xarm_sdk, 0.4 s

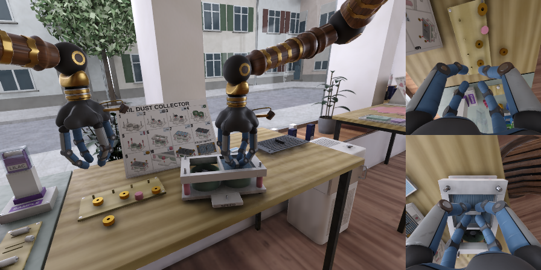R 461 -158 97, 0 1 -100, -33 94 1, 23, tips 0 -21 178, 20 -1 178, -1 21 178, -21 1 178. L 639 243 148, 0 0 -100, -87 -49 0, 40, tips 0 30 179, 30 0 179, 0 -30 179, -30 0 179. Base. Camera 8 219 378, 83 -47 -31, -51 -86 -6
right.set_servo_cartesian([460.7, -158.0, 97.0, 179.5, 0.3, -160.7])
right.set_gripper_position(98)
right.move_thumb(0.0, -21.4, 177.9)
right.move_index(20.0, -1.1, 178.0)
right.move_middle(-1.0, 20.8, 178.4)
right.move_ring(-21.0, 0.7, 178.4)
left.set_servo_cartesian([638.6, 242.5, 147.6, 179.7, -0.1, -60.8])
left.set_gripper_position(173)
left.move_thumb(0.0, 29.6, 178.8)
left.move_index(30.0, 0.2, 178.9)
left.move_middle(-0.2, -29.8, 179.1)
left.move_ring(-29.6, 0.1, 179.1)
base.move(0.0, 0.0, 0.0)

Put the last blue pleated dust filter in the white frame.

right.set_servo_cartesian([461.3, -158.6, 100.7, 179.5, 0.4, -160.7])
right.set_gripper_position(134)
right.move_thumb(0.0, -25.3, 177.9)
right.move_index(25.2, -0.6, 177.9)
right.move_middle(-0.2, 24.9, 178.4)
right.move_ring(-25.2, -0.1, 178.4)
left.set_servo_cartesian([638.7, 242.7, 147.4, 179.7, -0.1, -60.8])
left.set_gripper_position(174)
left.move_thumb(0.0, 30.1, 178.8)
left.move_index(30.1, 0.2, 178.9)
left.move_middle(-0.2, -29.9, 179.0)
left.move_ring(-30.2, 0.1, 179.1)
base.move(0.1, 0.0, 0.0)
